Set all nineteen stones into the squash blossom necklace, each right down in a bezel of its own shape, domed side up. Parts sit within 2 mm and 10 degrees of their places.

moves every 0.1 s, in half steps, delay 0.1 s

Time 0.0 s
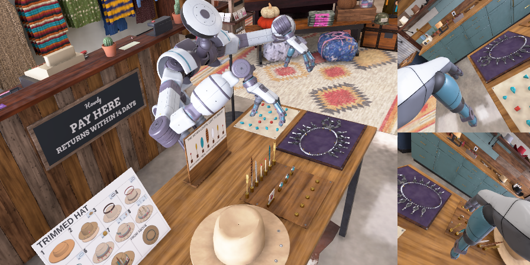C534 R556707574499600500580501440119t521486652i530630654m506630655e440714572 L621709702500600500420499560119t522514652i530370654m506370654e620700822

hold
R500494500 L500496500
R500484500e496480501 L500484500e503508488
R500468500e492460500 L500470500e502506482
R498454500e489448502 L500458500e502494482
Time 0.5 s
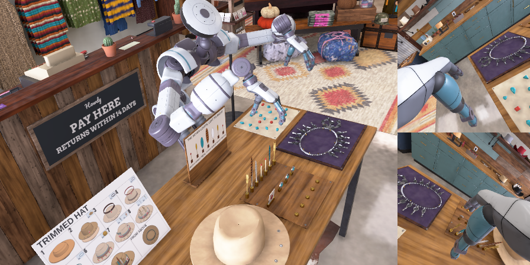C534 R556705574499600500580501440119t521486652i530630654m506630655e440713572 L621707702499600500420500560119t522514652i530370654m506370654e621701822

R498448502e494446501 L498448502500500498500e502484480
R500444502498500498500e498446502 L498444502e502480480
R500450500e498452502 L500452500e500478484
R500456500e497454503 L500456498500500500500e498474489
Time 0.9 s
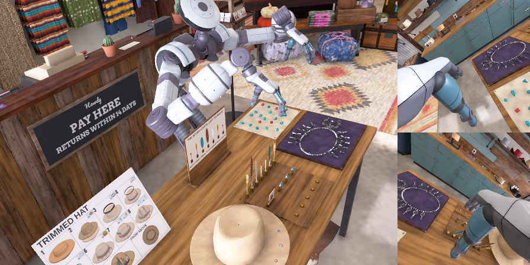C534 R556694574500600499580500440119t521486652i530630654m506630655e439701572 L621696702500600500420500560119t522514652i530370654m506370654e621698818

R500458500e495452503 L500456500e498470491
R500460500e495454503 L500460502e497472493
R500458500e497456503 L500460500e498472491
R500458500e497456503 L500458500e495470493
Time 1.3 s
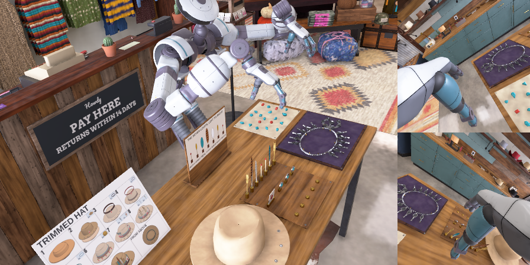C534 R556685574500600499580500440119t521486652i530630654m506630655e439691573 L621687702500600500420500560119t522514652i530370654m506370654e621692816

R500460500e495452505 L500458500e495468495
R500460500e493452505 L500462500e493470494
R500456500e495450505 L500458500e493468492
R500460500e492450507 L500458500e493470492
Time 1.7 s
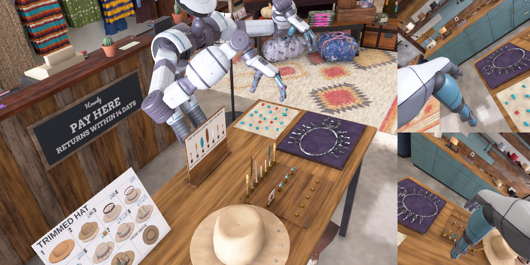C534 R556676574500600499580500440119t521486652i530630654m506630655e438682574 L621678702500600500420500560119t522514652i530370654m506370654e620686814

R500470500e490454508 L500468500e491476496
R500484498502500502500e488460508 L500484498e488482499
R502498498e492478507 L502498498502500502500e491498496
Le497508495
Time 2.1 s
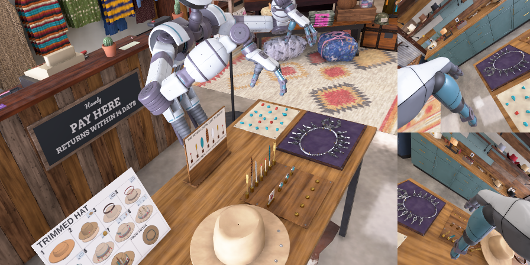C534 R556670573499600500580501440119t521486652i530630654m506630655e436672575 L621672702500600500420500560119t522514652i530370654m506370654e618681813

R502504500 L500504498
hold
hold
hold
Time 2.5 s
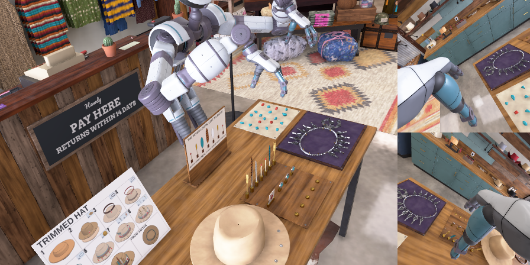C534 R556671573499600500580501440119t521486652i530630654m506630655e436672576 L622673702499600500420499560119t522514652i530370654m506370654e617682813

B501498496
B502494489
L500500498 B504488481
B506482473
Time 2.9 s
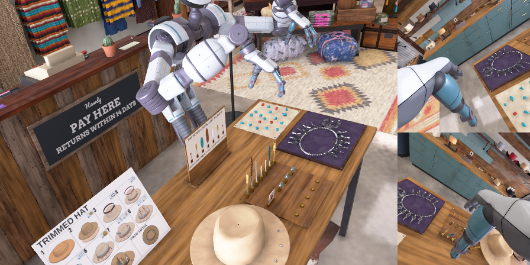C534 R553671571499600500579501439119t521486652i530630654m506630655e433671575 L620673698499600500421499562119t522514652i530370654m506370654e618682810

B508478465
B508474458
B509470452
B510466447
